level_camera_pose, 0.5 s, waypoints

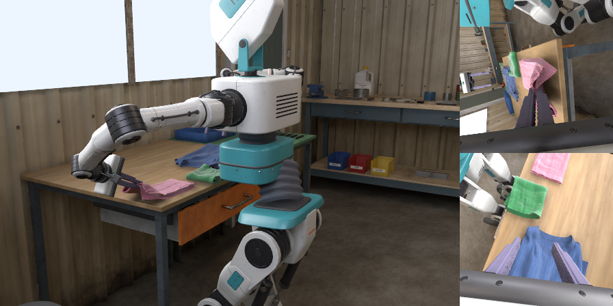R -63 342 1951, -18 94 -29, -93 -6 37, 70. L -316 442 1487, 46 45 77, -24 89 -38, 5. Base. Camera 1303, 0 22 98, 100 0 0
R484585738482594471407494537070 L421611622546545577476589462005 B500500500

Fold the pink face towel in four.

L427600632535573559461568438000
